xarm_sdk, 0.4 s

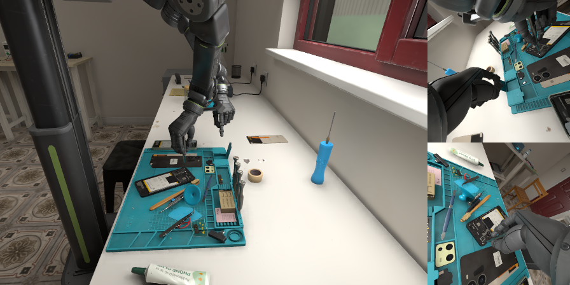R 281 -224 826, 3 5 -100, -86 -51 -5, 3, tips 12 32 104, 20 47 106, 5 48 105, -8 34 52, -18 34 47. L 421 -119 842, -6 0 -100, -13 99 1, 0, tips 28 -65 79, 24 -89 104, 5 -33 54, -8 -32 49, -18 -31 46. Base. Camera 189 -866 1180, 25 86 -45, 96 -26 2
right.set_servo_cartesian([280.7, -223.8, 825.9, -176.8, 1.7, -58.9])
right.set_gripper_position(32)
right.move_thumb(12.3, 31.6, 103.8)
right.move_index(20.1, 46.6, 105.5)
right.move_middle(5.5, 47.8, 105.3)
right.move_ring(-7.9, 34.5, 51.7)
right.move_little(-18.2, 33.5, 46.7)
left.set_servo_cartesian([420.9, -119.5, 841.9, 179.4, -3.2, -172.7])
left.set_gripper_position(0)
left.move_thumb(27.7, -65.2, 79.1)
left.move_index(23.6, -89.2, 104.2)
left.move_middle(4.6, -33.4, 53.7)
left.move_ring(-7.9, -31.7, 49.4)
left.move_little(-18.2, -31.3, 46.2)
base.move(0.0, 0.0, 0.0)

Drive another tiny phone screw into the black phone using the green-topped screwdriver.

right.set_servo_cartesian([280.8, -223.4, 822.7, -176.8, 1.7, -58.9])
right.set_gripper_position(0)
right.move_thumb(13.0, 35.6, 102.7)
right.move_index(20.2, 44.8, 105.5)
right.move_middle(5.4, 46.4, 104.9)
right.move_ring(-8.0, 34.5, 51.6)
right.move_little(-18.0, 33.6, 46.7)
left.set_servo_cartesian([420.9, -119.3, 842.0, 179.5, -3.2, -172.7])
left.move_thumb(27.7, -65.3, 78.9)
left.move_index(24.0, -92.3, 102.3)
left.move_middle(4.6, -33.4, 53.6)
left.move_ring(-7.9, -31.8, 49.3)
left.move_little(-18.1, -31.3, 46.1)
base.move(-0.2, 0.0, 0.0)
